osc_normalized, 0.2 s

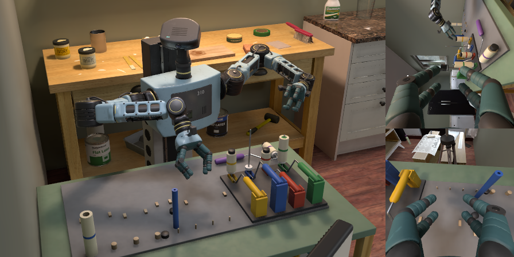R 546 -245 141, 72 -10 -68, -13 -99 0, 47, tips 18 -32 131, 19 32 131, -19 31 131, -19 -31 131. L 363 310 177, 49 -87 -1, -2 0 -100, 34, tips 18 26 131, 19 -25 130, -19 -25 131, -19 25 131. Base. Camera 1610 -910 950, -76 46 -46, 53 85 -1

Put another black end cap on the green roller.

[0.004, -0.240, -0.149, 0.006, -0.026, -0.058, 0.16, 0.000, 0.000, 0.000, 0.000, 0.000, 0.000, 0.000, 0.000, 0.000, 0.000, 0.000, 0.000, 0.000, -0.002, 0.001, 0.000, 0.000, 0.000, 0.37, 0.000, 0.000, 0.000, 0.000, 0.000, 0.000, 0.000, 0.000, 0.000, 0.000, 0.000, 0.000, 0.000, 0.000, 0.000]
